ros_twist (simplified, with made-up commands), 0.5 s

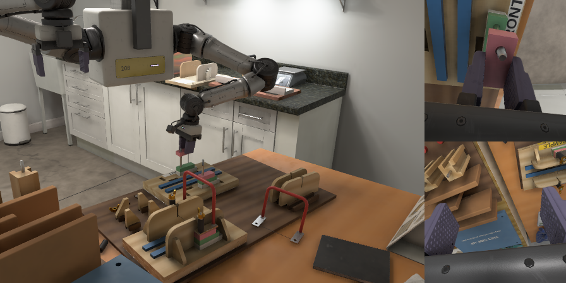R 465 -398 518, 0 0 -100, 0 100 0, 94. L 302 69 146, -3 -11 -99, -100 -8 4, 24. Base. Camera 1436 -668 698, -74 56 -36, 60 80 3

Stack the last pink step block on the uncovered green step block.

right_twist: {linear: {x: 0.000, y: 0.000, z: 0.000}, angular: {x: 0.00, y: 0.00, z: 0.00}}
right_gripper: {position: 0.094}
left_twist: {linear: {x: -0.003, y: 0.002, z: -0.036}, angular: {x: -0.06, y: -0.08, z: 0.01}}
left_gripper: {position: 0.000}
cmd_vel: {linear: {x: 0.000, y: 0.000}, angular: {z: 0.000}}
